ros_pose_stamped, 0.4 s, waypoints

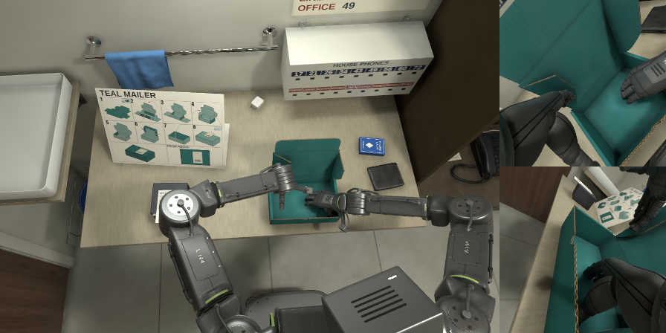R 450 -81 817, -1 -3 -100, 54 84 -3, 81, tips 13 -7 103, 18 89 104, 3 90 106, -11 90 102, -23 87 86. L 480 58 940, -33 6 -94, -93 15 34, 81, tips 13 31 89, 18 -110 90, 4 -110 91, -10 -111 88, -26 -105 70. Base. Camera 110 182 2052, 39 -2 -92, -7 -100 -1
right_pose: {position: {x: 0.4498, y: -0.0812, z: 0.8169}, orientation: {x: 0.282, y: 0.959, z: -0.018, w: 0.000}}
right_gripper: {position: 0.0806}
right_thumb: {thumb_x: 0.0130, thumb_y: -0.0067, thumb_z: 0.1029}
right_index: {index_x: 0.0176, index_y: 0.0894, index_z: 0.1037}
right_middle: {middle_x: 0.0034, middle_y: 0.0898, middle_z: 0.1060}
right_ring: {ring_x: -0.0106, ring_y: 0.0899, ring_z: 0.1017}
right_little: {little_x: -0.0234, little_y: 0.0866, little_z: 0.0865}
left_pose: {position: {x: 0.4804, y: 0.0579, z: 0.9395}, orientation: {x: 0.639, y: -0.750, z: -0.131, w: 0.110}}
left_gripper: {position: 0.0806}
left_thumb: {thumb_x: 0.0130, thumb_y: 0.0310, thumb_z: 0.0892}
left_index: {index_x: 0.0179, index_y: -0.1103, index_z: 0.0900}
left_middle: {middle_x: 0.0040, middle_y: -0.1104, middle_z: 0.0912}
left_ring: {ring_x: -0.0105, ring_y: -0.1107, ring_z: 0.0880}
left_little: {little_x: -0.0257, little_y: -0.1048, little_z: 0.0704}
base: {forward: 0.0000, left: 0.0000, turn_left: 0.000}

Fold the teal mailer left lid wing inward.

right_pose: {position: {x: 0.4484, y: -0.0833, z: 0.8053}, orientation: {x: 0.280, y: 0.959, z: -0.040, w: -0.010}}
right_thumb: {thumb_x: 0.0089, thumb_y: -0.0134, thumb_z: 0.0996}
right_index: {index_x: 0.0175, index_y: 0.0893, index_z: 0.1037}
right_middle: {middle_x: 0.0031, middle_y: 0.0974, middle_z: 0.1050}
right_ring: {ring_x: -0.0106, ring_y: 0.0897, ring_z: 0.1018}
right_little: {little_x: -0.0236, little_y: 0.0882, little_z: 0.0865}
left_pose: {position: {x: 0.4742, y: 0.0953, z: 0.9436}, orientation: {x: 0.502, y: -0.848, z: -0.148, w: 0.086}}
left_thumb: {thumb_x: 0.0130, thumb_y: 0.0312, thumb_z: 0.0891}
left_index: {index_x: 0.0179, index_y: -0.1106, index_z: 0.0900}
left_middle: {middle_x: 0.0047, middle_y: -0.1129, middle_z: 0.0894}
left_ring: {ring_x: -0.0104, ring_y: -0.1108, ring_z: 0.0879}
left_little: {little_x: -0.0256, little_y: -0.1057, little_z: 0.0696}
base: {forward: 0.0001, left: 0.0000, turn_left: 0.000}
